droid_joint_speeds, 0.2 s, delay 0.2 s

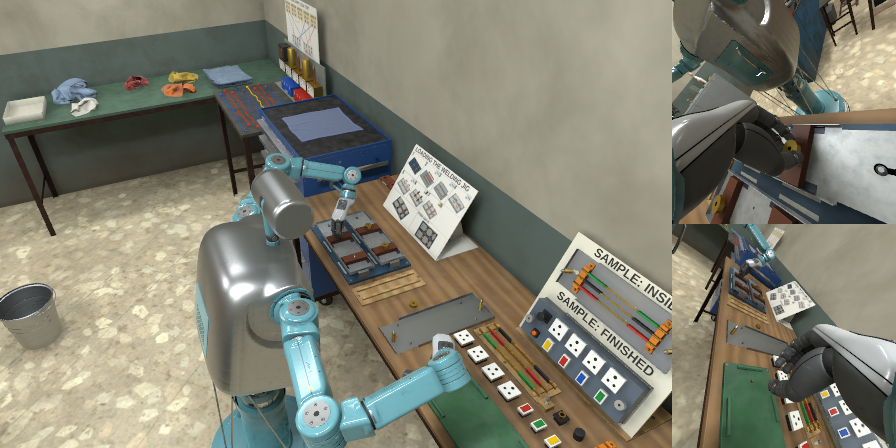R joints 102 106 -75 105 137 -73 -57, 392 -437 191, 15 21 -97, 55 79 26, 22, tips 15 29 124, 22 65 125, 4 65 125. L joints 118 60 -115 86 133 -93 -114, 452 340 63, 0 -1 -100, 70 72 0, 15, tips 22 -31 124, 24 -63 126, 4 -59 124. Torso joints 201. Base. Camera -128 -1109 1198, 30 76 -57, 92 -39 -4

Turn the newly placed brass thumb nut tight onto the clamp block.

[0.00, 0.00, 0.00, 0.01, 0.00, 0.00, 0.00, 0.77, 0.000, 0.000, 0.000, 0.000, 0.000, 0.000, 0.000, 0.000, 0.000, 0.03, 0.12, 0.02, 0.07, 0.03, 0.13, 0.27, 0.84, 0.030, 0.094, 0.033, 0.011, -0.070, 0.022, -0.005, -0.038, 0.018, 0.000, 0.000, 0.000, 0.00]
